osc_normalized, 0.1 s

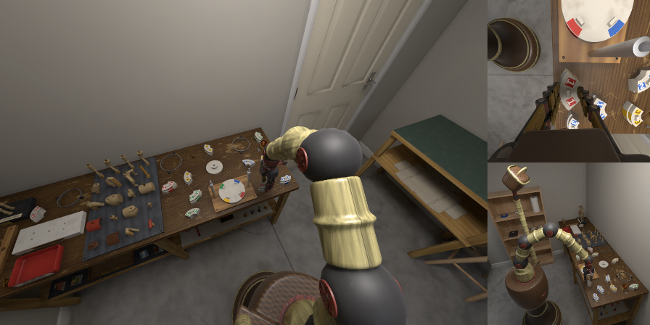R 544 298 914, 1 0 -100, 67 74 1, 39. Base. Head 23 53. Camera 49 225 1761, 55 23 -80, 39 -92 0

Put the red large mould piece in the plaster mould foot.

[-0.118, 0.054, 0.060, 0.001, 0.001, 0.130, 0.60, 0.000, 0.000, 0.000, 0.000, 0.000]
